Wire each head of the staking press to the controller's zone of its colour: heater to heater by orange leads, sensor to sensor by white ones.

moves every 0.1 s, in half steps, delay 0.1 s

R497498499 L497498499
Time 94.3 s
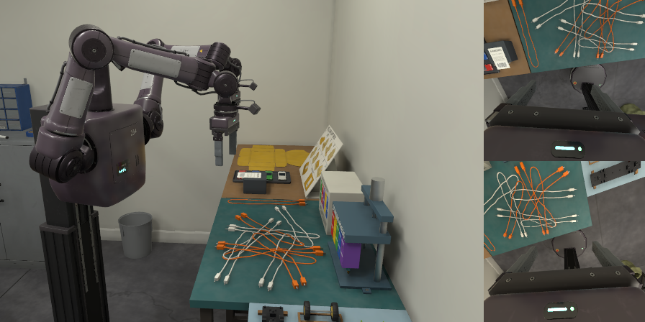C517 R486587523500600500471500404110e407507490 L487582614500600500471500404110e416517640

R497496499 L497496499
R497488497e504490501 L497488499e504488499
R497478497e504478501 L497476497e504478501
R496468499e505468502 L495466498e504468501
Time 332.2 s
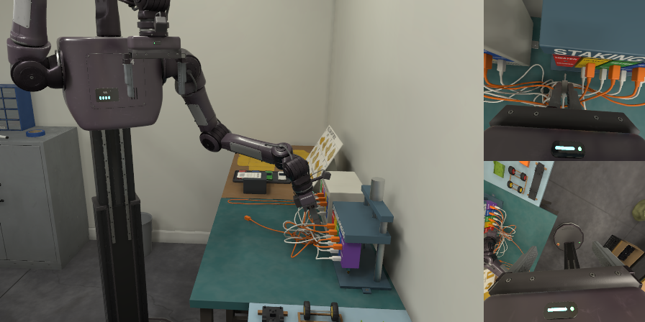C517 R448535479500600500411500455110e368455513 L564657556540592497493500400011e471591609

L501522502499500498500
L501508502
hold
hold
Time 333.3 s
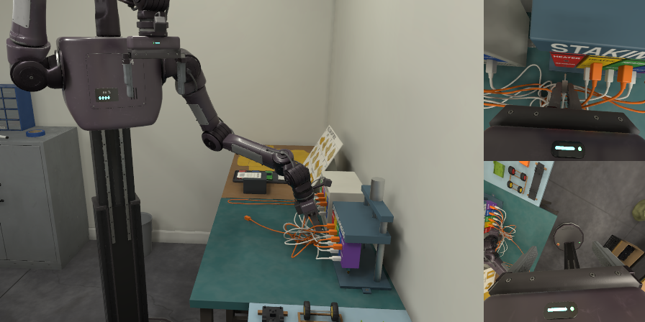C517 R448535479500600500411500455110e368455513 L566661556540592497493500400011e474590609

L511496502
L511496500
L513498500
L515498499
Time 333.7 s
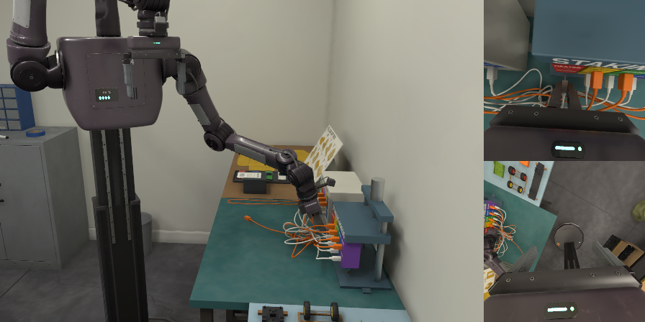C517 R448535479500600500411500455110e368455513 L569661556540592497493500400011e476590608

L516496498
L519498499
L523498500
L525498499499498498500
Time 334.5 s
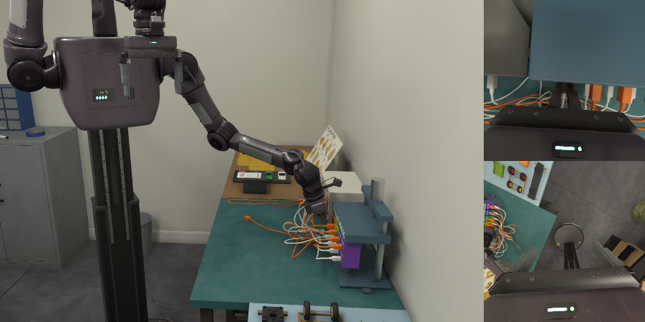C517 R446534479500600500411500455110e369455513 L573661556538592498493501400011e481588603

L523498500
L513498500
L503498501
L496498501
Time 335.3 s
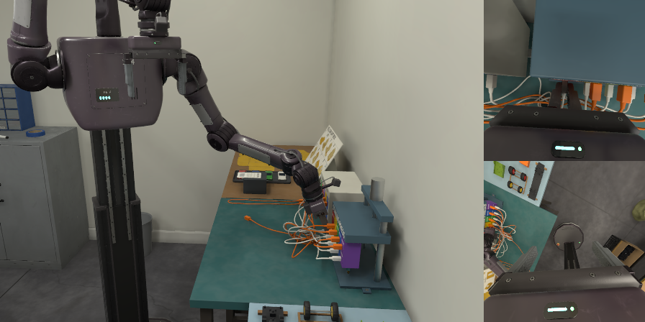C517 R448535479500600500411500455110e368455513 L573661556540591497493500400011e479589605

L496498501500500500515
hold
hold
hold
hold
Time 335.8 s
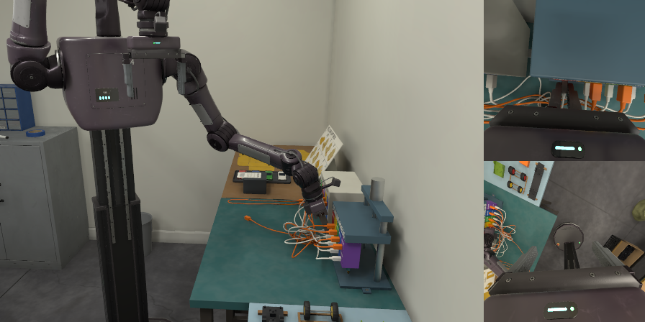C517 R448535479500600500411500455110e368455513 L573661556540591497493500400012e479589605

hold
L496496501
L492488501
L485476501
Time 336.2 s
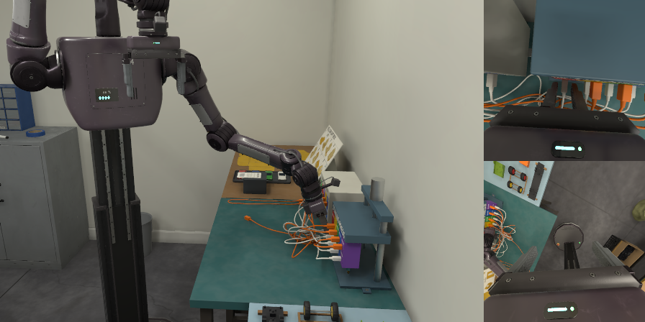C517 R448535479500600500411500455110e368455513 L572661556540592497493500400026e478589606

L467450503500498500500
L448428510500490500500
L429430528500470500500
L416446544500452500500
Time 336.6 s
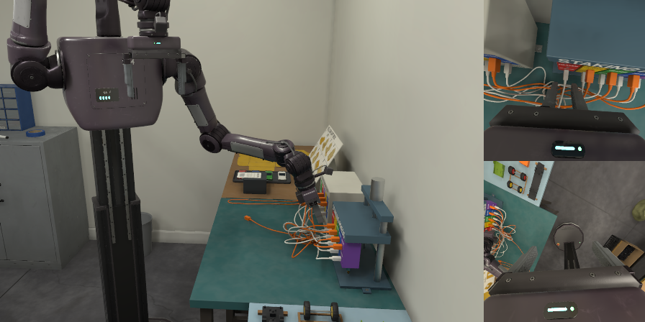C517 R448535479500600500411500455110e368455513 L562648559540592501504500400026e467592609

L412472556500434500500
L415494565501420502500
L419508570499414503500
L421514569499414503500
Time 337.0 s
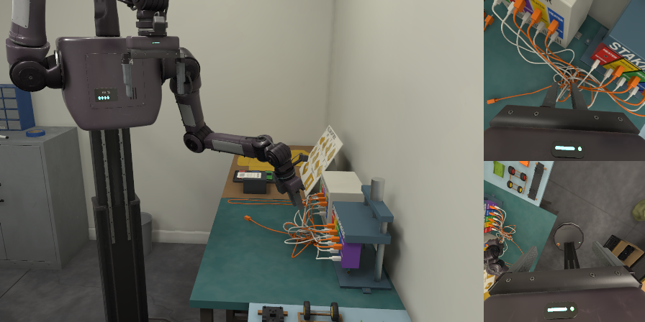C517 R447535479500600500411500455110e368455513 L546645570535592519549499413026e456593613

L421516569501414502500
L421514569500414500500
L423512569500414500500e460500500
L424514566500416500500
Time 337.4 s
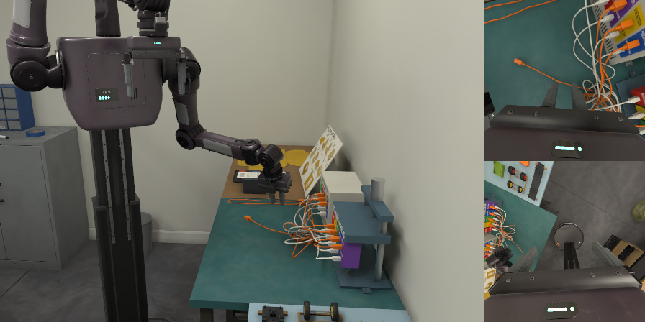C517 R448535479500600500411500455110e369455513 L528649588512592536595499470026e445591617

L429524567500416500500
L436532568498416501500
L447544566498416501500
L456552561500420500500
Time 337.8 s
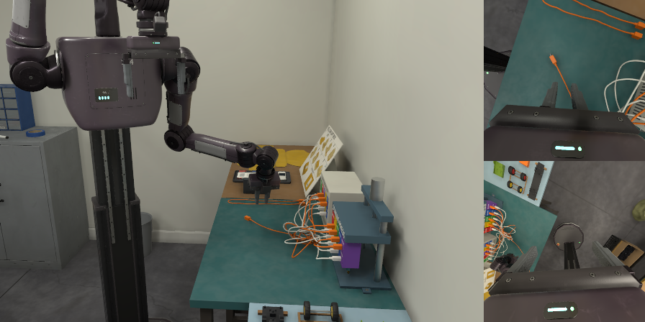C517 R448535479500600500411500455110e369455513 L514656603488593535594500533026e436593612

L467550548500434500500
L475542537500452500500
L485526523500474500500
L491510510502490499500
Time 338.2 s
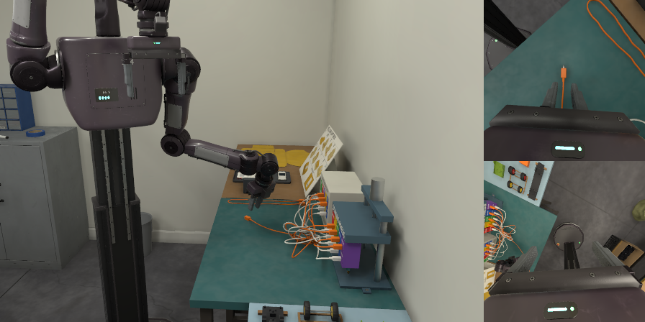C517 R448535479500600500411500455110e369455513 L509665611475593528576500566026e435595607

hold
L498498501499500498500
hold
hold
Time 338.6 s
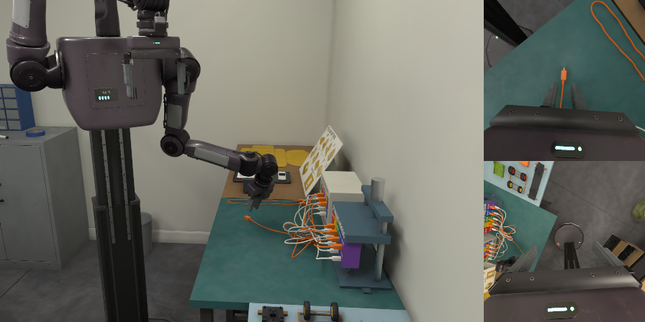C517 R448535479500600500411500455110e369455513 L509666611475593528574500567026e435595606

hold
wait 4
L496504501503500501500
L493512505503500503500
L488526509504500505500
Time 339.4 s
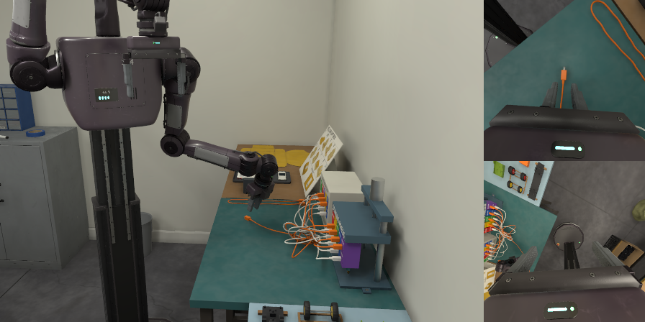C517 R448535479500600500411500455110e369455513 L509666611474592529574500567026e436595606

L483538512503500503500
L480542516
L480542516
L487530511500500500500
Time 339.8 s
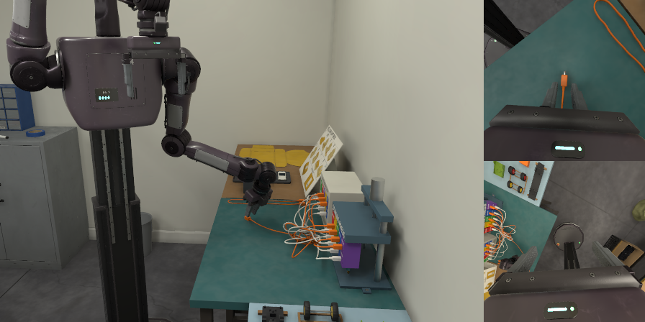C517 R448535479500600500411500455110e369455513 L506674614472591530574500567026e436595606

L493514505
L497504503
hold
hold
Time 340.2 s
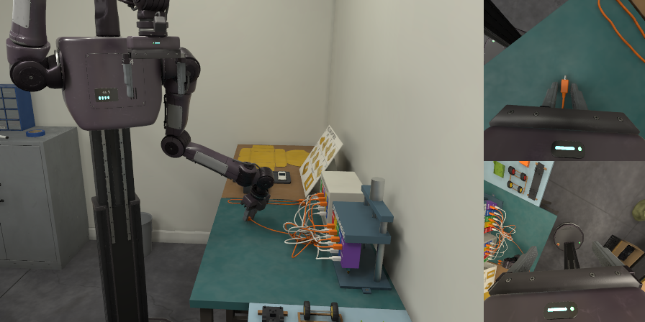C517 R448535479500600500411500455110e369455513 L504678615472591530574500567026e436595605

hold
hold
L496498501500500500474
hold
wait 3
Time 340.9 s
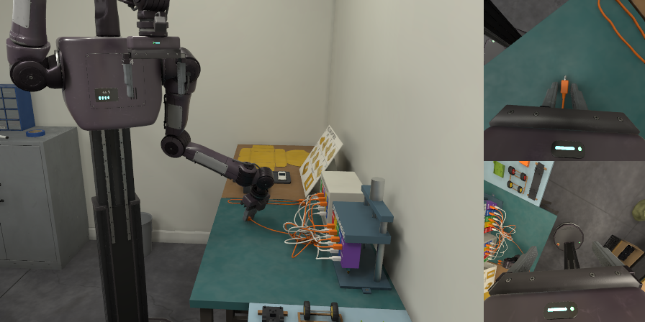C517 R448535479500600500411500455110e369455513 L504678615472591530574500567023e436595605

hold
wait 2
L499494498
L499486498
L502464499
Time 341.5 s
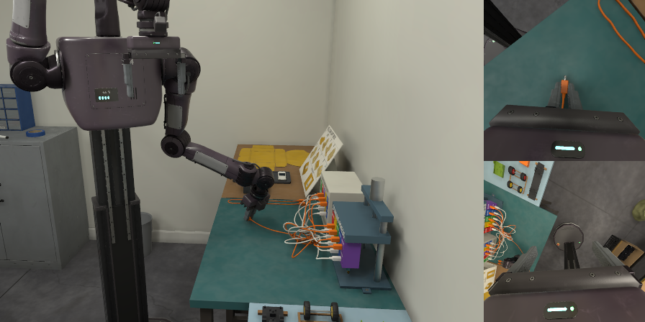C517 R448535479500600500411500455110e369455513 L504678615472591530574500567013e436595605

L504434499500504500500
L515418501500516500500
L531418508500532500500
L549430518500550500500
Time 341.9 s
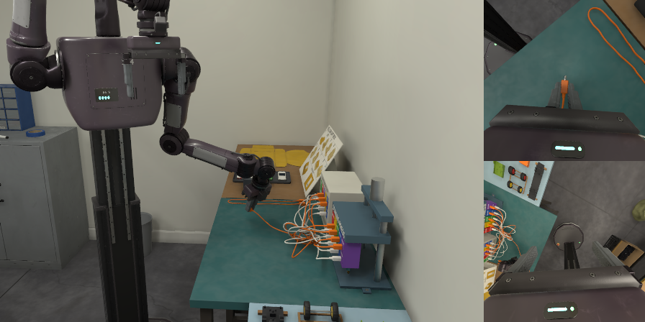C517 R448535479500600500411500455110e369455513 L506666615474591532578500563013e434594609

L563448526500566500500
L572464529500576500500
L575472530500580500500
L572474529499582498500
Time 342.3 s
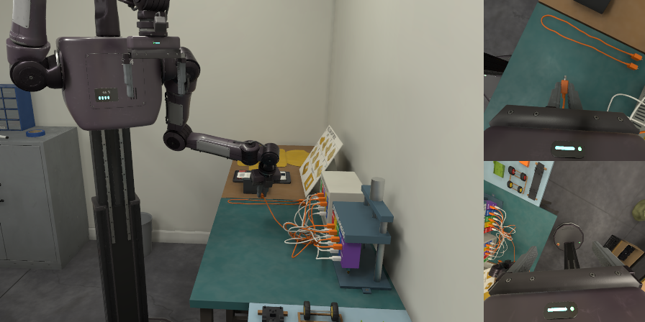C517 R448535479500600500411500455110e369455513 L522653620494591541599500513013e437591616

L572474529499582498500
L574474528500582500500e513506495
L574474528500582500500e522508490
L574474528499580498500e531510485
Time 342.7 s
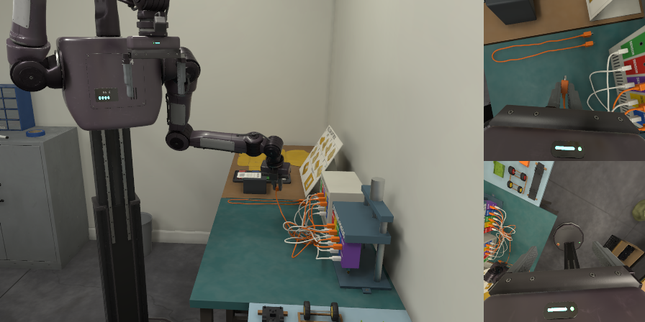C517 R447535479500600500411500455110e369455513 L537648625516591538591500459013e438592616

L574474528499580498500e545510484
L574478528500582500500e563504496
L572486527500582500500e574492516
L567498527500576500500
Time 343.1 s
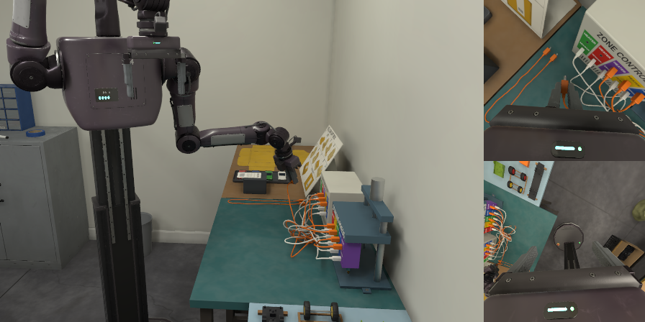C517 R448535479500600500411500455110e369455513 L554644631535591521551500414013e448593613

L562514524500570500500
L549526518500556500500
L532534512500534500500
L515530507500518500500
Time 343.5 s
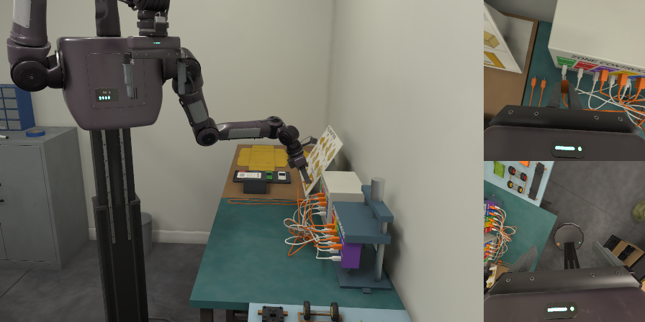C517 R448535479500600500411500455110e368455513 L569647636541591500501499400013e464587621

L505516502
L500504500
L498500501
hold
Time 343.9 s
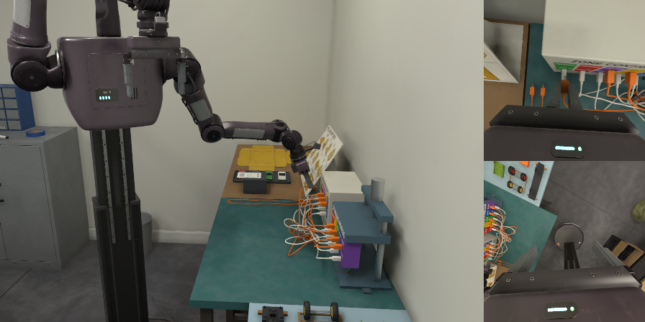C517 R448535479500600500411500455110e368455512 L571651637540591497493499400013e467585623

hold
hold
hold
hold
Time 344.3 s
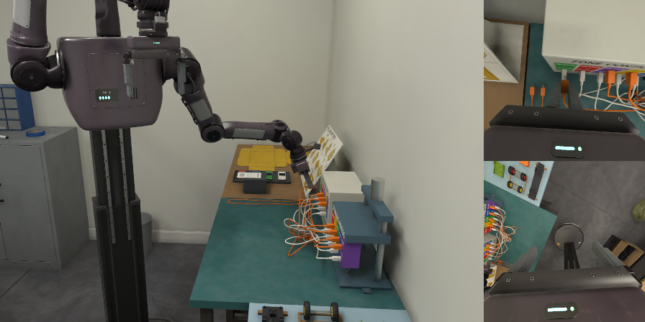C517 R448535479500600500411500455110e368455513 L571652637540591497493499400013e467585623

hold
hold
L496496501
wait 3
L498498501501500497500
L503498501
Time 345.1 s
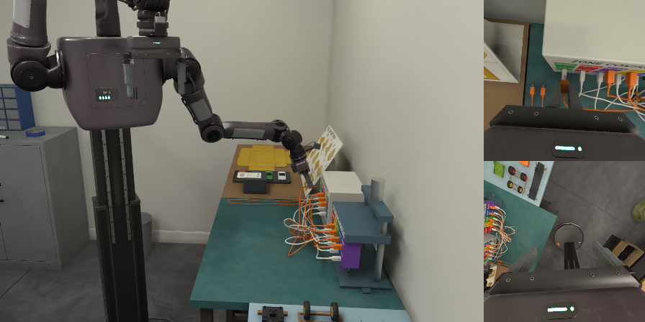C517 R448535479500600500411500455110e368455513 L571651637541591497493500400013e467585623

L508496504
L511496502
L513498502499500498500
L511498500
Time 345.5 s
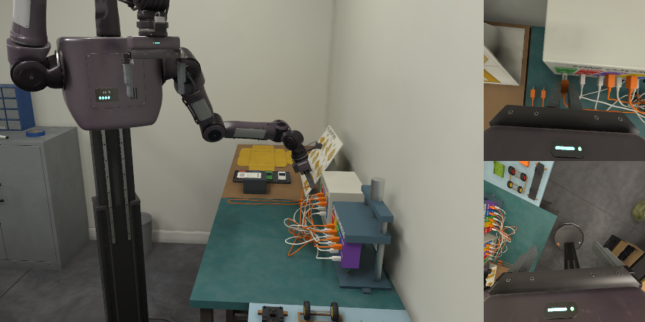C517 R448535479500600500411500455110e368455513 L574651637542591497493500400013e469584623

L511496500
L513496500
L515498499
L517498500
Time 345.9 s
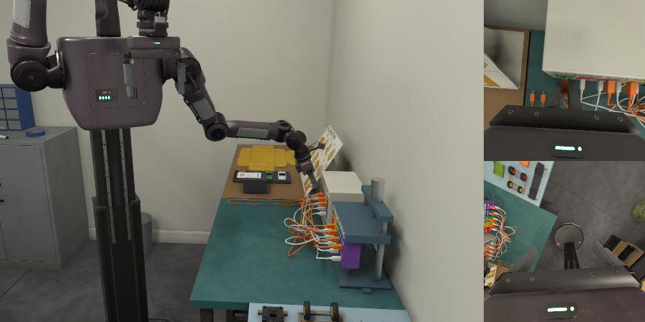C517 R448535479500600500411500455110e368455513 L576651637541591497493500400013e471584623

L523496500
L530498500
L534498500
L536498500
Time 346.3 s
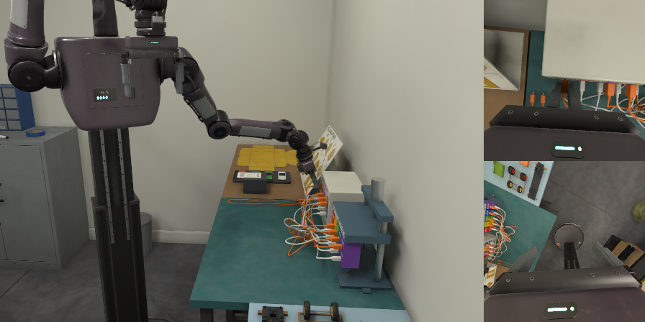C517 R447535479500600500411500455110e369455512 L578651637540592497493500400013e476582622

hold
hold
L523498500
L513496502
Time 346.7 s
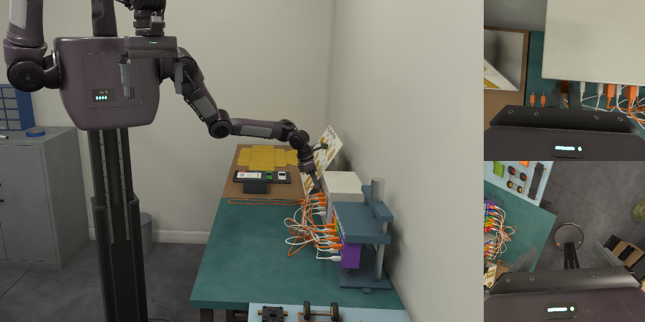C517 R446535479500600500411500455110e369455512 L578651637539592497493500400013e477581622

L503496501
L496496499
L496496499
L496496499
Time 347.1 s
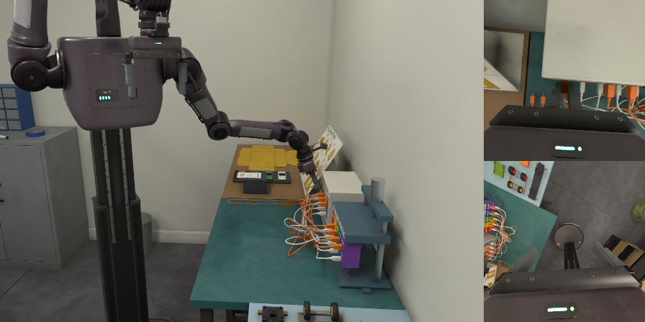C517 R448535479499600500411500455110e369455513 L578651637541591497493500400013e474583623

hold
hold
L496496499500500500513
hold
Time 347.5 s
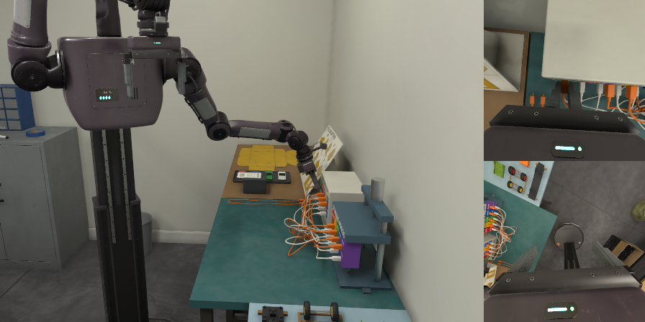C517 R448535479500600500411500455110e368455513 L578651637542591497493500400013e473583623

hold
L494496500499500498500
hold
hold
